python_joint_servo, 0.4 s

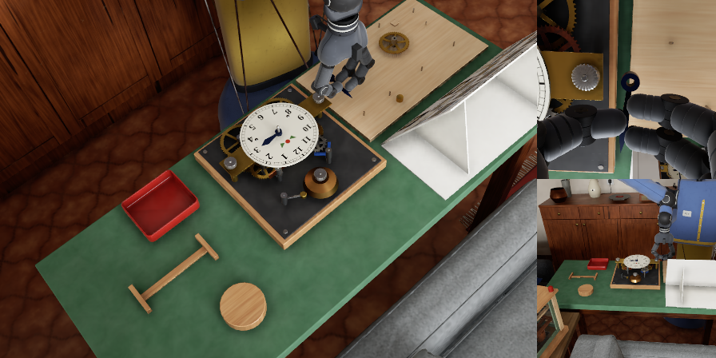R joints 128 28 -120 121 -65 22 73, 639 -96 941, 0 -1 -100, -27 96 -1, 0, tips 0 -12 158, 15 10 160, -15 10 160. Torso joints 551. Camera 1396 -489 1929, -52 13 -84, 39 91 -10
arm.servo_j([2.226, 0.489, -2.097, 2.110, -1.127, 0.390, 1.280])
arm.gripper.move(0.000)
arm.move_thumb(0.000, -0.012, 0.158)
arm.move_index(0.015, 0.010, 0.160)
arm.move_middle(-0.015, 0.010, 0.160)
torso.move(0.551)

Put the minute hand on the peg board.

arm.servo_j([2.153, 0.354, -2.036, 2.134, -1.077, 0.330, 1.449])
arm.move_thumb(0.000, -0.010, 0.157)
arm.move_index(0.015, 0.008, 0.159)
arm.move_middle(-0.015, 0.007, 0.159)
